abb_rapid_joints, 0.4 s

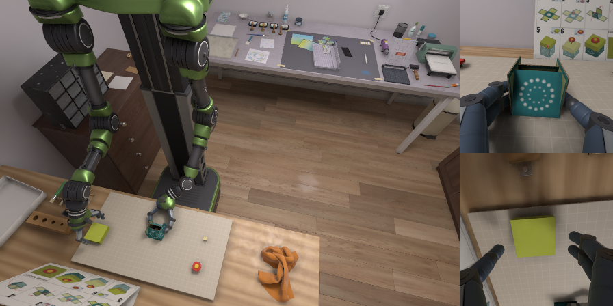R joints -11 7 87 -9 -55 -166, 568 -138 878, 0 0 -100, -100 1 0, 99, tips 0 -59 145, 12 57 147, -12 57 147. L joints -8 -17 74 115 -37 -32, 487 124 840, 97 0 -24, -2 -100 -5, 63, tips 0 41 145, 12 -39 147, -12 -39 147. Torso joints 742. Base. Camera 794 527 1940, -58 -13 -81, -22 98 0
T_ROB_R: MoveAbsJ [-11.3,6.6,87.5,-9.0,-55.1,-165.9], vmax, fine, tool0;
T_ROB_R: g_MoveTo 98.6;
T_ROB_R: Set_thumb [0.0,-58.7,145.3];
T_ROB_R: Set_index [11.5,57.2,146.9];
T_ROB_R: Set_middle [-11.5,56.7,147.0];
T_ROB_L: MoveAbsJ [-7.5,-17.3,74.4,115.4,-37.0,-32.2], vmax, fine, tool0;
T_ROB_L: g_MoveTo 63.2;
T_ROB_L: Set_thumb [0.0,41.2,145.4];
T_ROB_L: Set_index [11.5,-38.8,146.6];
T_ROB_L: Set_middle [-11.5,-39.4,146.8];
Set_torso [742.0];
Set_base [0.0,0.0,0.0];

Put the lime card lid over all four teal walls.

T_ROB_R: MoveAbsJ [-7.9,6.5,83.4,-2.0,-49.4,-167.8], vmax, fine, tool0;
T_ROB_R: g_MoveTo 99.1;
T_ROB_R: Set_thumb [0.0,-59.3,145.5];
T_ROB_R: Set_index [11.5,57.8,146.9];
T_ROB_R: Set_middle [-11.5,56.6,146.7];
T_ROB_L: g_MoveTo 48.5;
T_ROB_L: Set_thumb [0.0,32.7,144.7];
T_ROB_L: Set_index [11.5,-28.5,145.6];
T_ROB_L: Set_middle [-11.5,-33.1,145.8];
